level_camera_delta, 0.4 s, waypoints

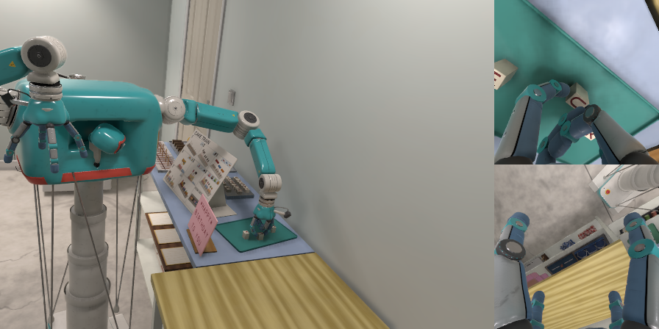R -388 317 763, 0 100 0, 81 0 58, 126, tips 0 -73 123, 72 0 123, 0 72 123, -72 0 123. L 166 727 1271, 0 100 0, 47 0 -88, 0, tips 0 -24 79, 20 0 123, 0 5 96, -20 0 123. Base. Camera 759, 5 34 94, 99 -15 0

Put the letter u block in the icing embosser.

R500500500500500500500 L499503500500501500500t500501506i494500500m500507489r507500500 B500500500
